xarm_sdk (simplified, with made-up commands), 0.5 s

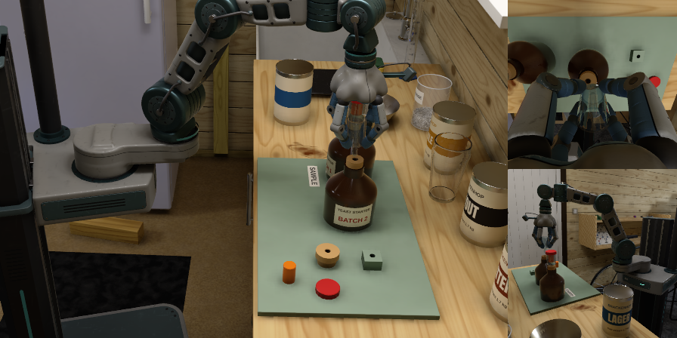R 556 -291 226, 4 -4 -100, -86 -50 -2, 33, tips 0 -25 156, 27 0 157, 0 27 157, -26 0 157. Base. Camera 31 -1419 938, 22 81 -55, 97 -25 3
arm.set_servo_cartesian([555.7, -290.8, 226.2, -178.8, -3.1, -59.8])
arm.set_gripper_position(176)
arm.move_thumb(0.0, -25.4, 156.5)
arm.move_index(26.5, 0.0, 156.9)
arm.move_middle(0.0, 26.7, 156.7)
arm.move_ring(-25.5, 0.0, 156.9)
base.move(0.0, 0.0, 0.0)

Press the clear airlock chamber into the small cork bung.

arm.set_servo_cartesian([562.6, -285.1, 206.4, -179.8, 0.0, -59.5])
arm.set_gripper_position(96)
arm.move_thumb(0.0, -13.2, 150.9)
arm.move_index(5.3, 0.0, 146.3)
arm.move_middle(0.0, 6.1, 147.0)
arm.move_ring(-4.9, 0.0, 147.1)
